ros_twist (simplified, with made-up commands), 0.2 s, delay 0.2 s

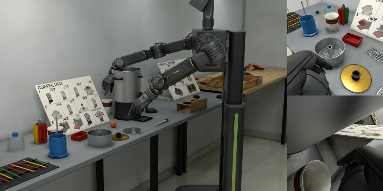R 652 -145 138, 24 -7 -97, 28 96 0, 60, tips 13 -10 103, 13 88 104, 6 36 62, -8 34 55, -18 33 50. L 441 402 151, 15 -54 -83, -85 -50 18, 61, tips 13 11 103, 13 -89 104, 5 -37 62, -8 -34 55, -18 -33 50. Base. Camera 362 2388 641, 3 -98 -20, -100 -3 0

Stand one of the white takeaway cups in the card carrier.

right_twist: {linear: {x: 0.004, y: 0.006, z: -0.062}, angular: {x: 0.00, y: 0.00, z: 0.00}}
right_gripper: {position: 0.060}
right_thumb: {thumb_x: 0.000, thumb_y: 0.000, thumb_z: 0.000}
right_index: {index_x: 0.000, index_y: 0.000, index_z: 0.000}
right_middle: {middle_x: 0.000, middle_y: 0.000, middle_z: 0.000}
right_ring: {ring_x: 0.000, ring_y: 0.000, ring_z: 0.000}
right_little: {little_x: 0.000, little_y: 0.000, little_z: 0.000}
left_twist: {linear: {x: 0.000, y: 0.000, z: 0.000}, angular: {x: 0.00, y: 0.00, z: 0.00}}
left_gripper: {position: 0.061}
left_thumb: {thumb_x: 0.000, thumb_y: 0.000, thumb_z: 0.000}
left_index: {index_x: 0.000, index_y: 0.000, index_z: 0.000}
left_middle: {middle_x: 0.000, middle_y: 0.000, middle_z: 0.000}
left_ring: {ring_x: 0.000, ring_y: 0.000, ring_z: 0.000}
left_little: {little_x: 0.000, little_y: 0.000, little_z: 0.000}
cmd_vel: {linear: {x: 0.000, y: 0.000}, angular: {z: 0.00}}
